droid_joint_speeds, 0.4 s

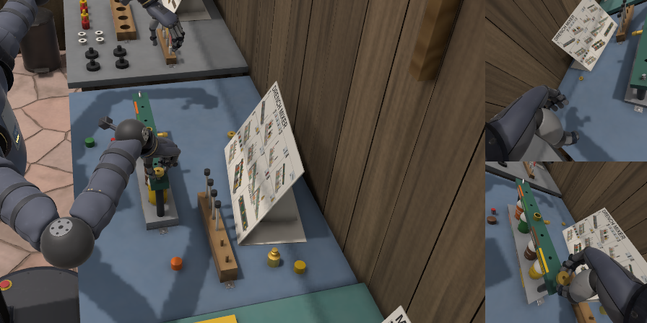R joints 95 62 -88 126 -99 59 -152, 464 -154 193, -1 4 -100, 76 64 1, 22, tips 16 26 124, 24 63 126, 6 63 125, -10 43 56, -22 42 51. L joints 122 64 -118 77 123 -63 -34, 588 405 252, -1 0 -100, -77 64 1, 58, tips 15 -10 124, 21 -83 126, 4 -83 126, -13 -83 122, -27 -85 109. Torso joints 667. Base. Camera 315 -1221 1129, 26 72 -64, 96 -29 5

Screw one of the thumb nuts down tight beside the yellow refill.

[-0.02, 0.00, -0.01, 0.00, -0.02, -0.01, 0.00, 0.93, 0.000, 0.000, 0.000, 0.000, 0.000, 0.000, -0.001, 0.002, 0.001, 0.000, 0.000, 0.000, 0.000, 0.000, 0.000, 0.00, 0.00, 0.00, 0.00, 0.00, 0.00, 0.00, 0.39, 0.000, 0.000, 0.000, 0.000, 0.000, 0.000, 0.000, 0.000, 0.000, 0.000, 0.000, 0.000, 0.000, 0.000, 0.000, 0.000, 0.000, 0.000, 0.000]
